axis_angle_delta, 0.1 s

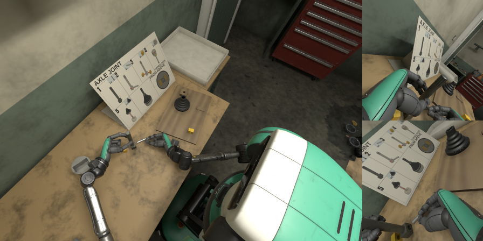R 491 -24 32, 78 55 -31, 47 -83 -29, 0, tips 13 42 123, 17 53 125, 7 44 68, -7 41 61, -23 39 53. L 536 45 100, -37 -88 -29, -92 40 -3, 12, tips 16 -32 124, 24 -59 125, 7 -59 126, -10 -43 56, -22 -42 51. Base. Camera 225 170 867, 23 -41 -88, -77 -63 9

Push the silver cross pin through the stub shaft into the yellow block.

right position: -0.7 0.2 -1.7; rotation: 0.96 -0.28 0.00 5.1; gripper: 0.0; thumb: 0.3 0.1 0.0; index: 0.0 -0.1 0.0; middle: 0.0 0.0 -0.1; ring: 0.2 0.0 0.0; little: -0.1 0.1 0.2
left position: 0.1 0.0 0.0; rotation: -0.14 0.24 -0.96 0.2; gripper: 0.0; thumb: 0.2 -2.0 -0.7; index: -0.2 1.0 -0.4; middle: -0.1 1.0 -0.4; ring: 0.0 0.1 0.1; little: 0.0 0.0 0.0
base: 0.0 0.0 0.0
